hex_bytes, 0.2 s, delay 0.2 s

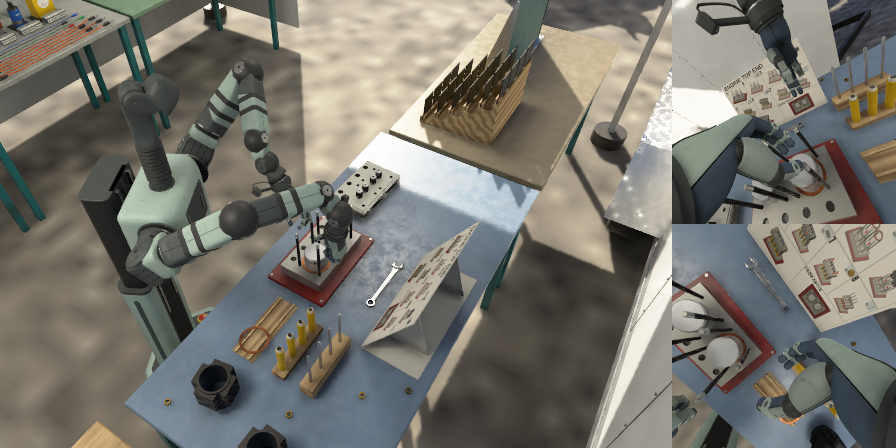R -52 1167 977, -62 66 41, 57 75 -35, 52, tips 12 7 104, 20 72 105, 5 72 105, -8 34 55. L -138 1175 1080, -8 96 -28, -96 1 29, 18, tips 13 -24 104, 20 -55 105, 5 -55 105, -8 -34 56. Base. Camera 1428, -1 74 68, 100 1 0

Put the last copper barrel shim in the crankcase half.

6308876F180080080058E8008008008008008008008008008008008009877EF8C27A97A19C2C51800800800800800800800800800800800800800800800
